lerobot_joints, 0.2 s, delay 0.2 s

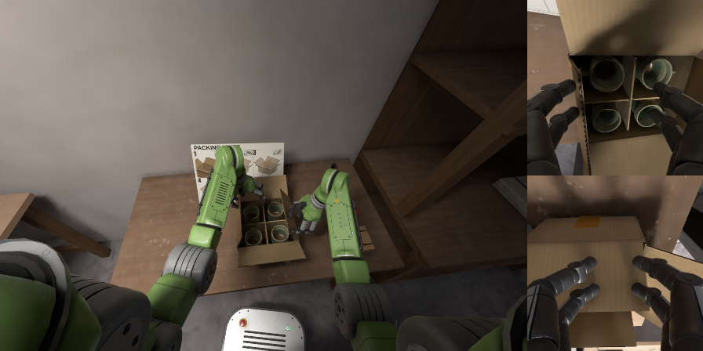R joints -4 -22 68 55 153 129 -51, 452 -92 178, -7 32 -94, -98 -21 0, 40, tips 18 -28 147, 18 28 146, -18 28 146, -18 -28 146. L joints -7 -7 57 56 144 128 -114, 524 101 198, 4 -18 -98, 21 -96 18, 87, tips 18 51 147, 18 -52 146, -18 -52 146, -18 51 147. Torso joints 838. Base. Head 5 52. Camera 108 6 898, 61 5 -79, 9 -100 0
{"right_j1.pos": -3.7, "right_j2.pos": -22.0, "right_j3.pos": 67.7, "right_j4.pos": 54.7, "right_j5.pos": 153.4, "right_j6.pos": 128.6, "right_j7.pos": -50.5, "right_grip.pos": 31, "right_thumb_x.pos": 18.5, "right_thumb_y.pos": -27.9, "right_thumb_z.pos": 146.6, "right_index_x.pos": 18.4, "right_index_y.pos": 27.7, "right_index_z.pos": 146.0, "right_middle_x.pos": -18.4, "right_middle_y.pos": 27.9, "right_middle_z.pos": 146.5, "right_ring_x.pos": -18.4, "right_ring_y.pos": -27.9, "right_ring_z.pos": 146.3, "left_j1.pos": -6.8, "left_j2.pos": -6.7, "left_j3.pos": 56.7, "left_j4.pos": 56.0, "left_j5.pos": 144.3, "left_j6.pos": 128.0, "left_j7.pos": -114.4, "left_grip.pos": 69, "left_thumb_x.pos": 18.2, "left_thumb_y.pos": 50.7, "left_thumb_z.pos": 146.5, "left_index_x.pos": 18.4, "left_index_y.pos": -52.3, "left_index_z.pos": 146.3, "left_middle_x.pos": -18.4, "left_middle_y.pos": -52.3, "left_middle_z.pos": 146.2, "left_ring_x.pos": -18.4, "left_ring_y.pos": 50.5, "left_ring_z.pos": 146.7, "t1.pos": 837.8, "forward.pos": 0.0, "left.pos": 0.0, "turn_left.pos": 0.0, "pan.pos": 5.0, "tilt.pos": 52.0}

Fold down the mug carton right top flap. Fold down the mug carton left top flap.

{"right_j1.pos": -9.6, "right_j2.pos": -21.6, "right_j3.pos": 64.2, "right_j4.pos": 53.0, "right_j5.pos": 159.7, "right_j6.pos": 118.6, "right_j7.pos": -40.5, "right_grip.pos": 31, "right_thumb_x.pos": 18.5, "right_thumb_y.pos": -27.9, "right_thumb_z.pos": 146.6, "right_index_x.pos": 18.4, "right_index_y.pos": 27.7, "right_index_z.pos": 147.0, "right_middle_x.pos": -18.4, "right_middle_y.pos": 27.5, "right_middle_z.pos": 146.4, "right_ring_x.pos": -18.4, "right_ring_y.pos": -27.9, "right_ring_z.pos": 147.3, "left_j1.pos": -15.6, "left_j2.pos": 1.3, "left_j3.pos": 50.4, "left_j4.pos": 48.0, "left_j5.pos": 141.7, "left_j6.pos": 120.7, "left_j7.pos": -103.1, "left_grip.pos": 67, "left_thumb_x.pos": 18.2, "left_thumb_y.pos": 50.8, "left_thumb_z.pos": 146.5, "left_index_x.pos": 18.4, "left_index_y.pos": -49.4, "left_index_z.pos": 146.8, "left_middle_x.pos": -18.4, "left_middle_y.pos": -49.4, "left_middle_z.pos": 147.2, "left_ring_x.pos": -18.4, "left_ring_y.pos": 50.8, "left_ring_z.pos": 146.7, "t1.pos": 835.4, "forward.pos": 0.1, "left.pos": 0.0, "turn_left.pos": 0.0, "pan.pos": 4.9, "tilt.pos": 52.0}
